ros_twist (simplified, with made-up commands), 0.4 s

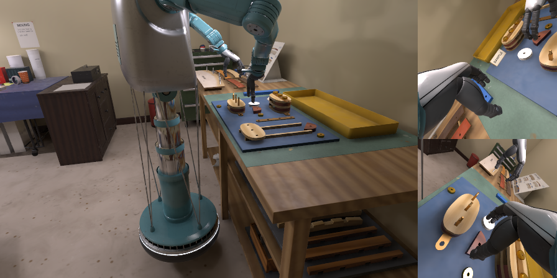R 385 -145 943, 0 0 -100, 37 93 0, 84, tips 15 -3 124, 21 96 125, 4 97 125. L 428 134 1000, 0 -1 -100, -85 53 0, 64, tips 15 -7 125, 21 -86 126, 4 -86 125. Base. Camera -218 -1164 1266, 32 85 -41, 93 -37 -5

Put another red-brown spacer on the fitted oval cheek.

right_twist: {linear: {x: 0.019, y: -0.021, z: -0.043}, angular: {x: 0.00, y: -0.01, z: 0.08}}
right_gripper: {position: 0.084}
right_thumb: {thumb_x: 0.000, thumb_y: 0.000, thumb_z: 0.000}
right_index: {index_x: 0.000, index_y: 0.000, index_z: 0.000}
right_middle: {middle_x: 0.000, middle_y: 0.000, middle_z: 0.000}
left_twist: {linear: {x: 0.000, y: 0.000, z: 0.000}, angular: {x: 0.00, y: 0.00, z: 0.00}}
left_gripper: {position: 0.065}
left_thumb: {thumb_x: 0.000, thumb_y: 0.000, thumb_z: 0.000}
left_index: {index_x: 0.000, index_y: 0.000, index_z: 0.000}
left_middle: {middle_x: 0.000, middle_y: 0.000, middle_z: 0.000}
cmd_vel: {linear: {x: 0.000, y: 0.000}, angular: {z: 0.000}}
